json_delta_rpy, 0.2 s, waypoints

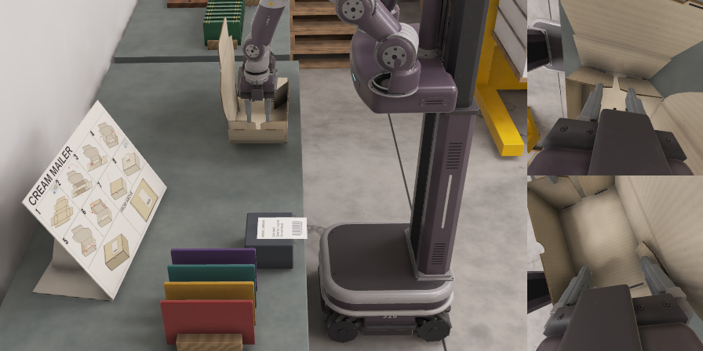R 437 -90 52, 11 57 -82, 98 -21 -2, 92. L 425 100 84, 0 0 -100, 100 0 0, 43. Base. Camera 357 1808 1103, 3 -81 -58, -100 -1 -3

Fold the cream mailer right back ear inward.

{"right": {"position": {"x": 5.1, "y": 2.4, "z": 1.0}, "rotation": {"roll": 0.5, "pitch": -0.5, "yaw": 0.0}, "grip": 0.94}, "left": {"position": {"x": 0.2, "y": 0.7, "z": -6.1}, "rotation": {"roll": -0.2, "pitch": 0.4, "yaw": 0.0}, "grip": 0.47}, "base": {"forward": 0.0, "left": 0.1, "turn_left": 0.0}}
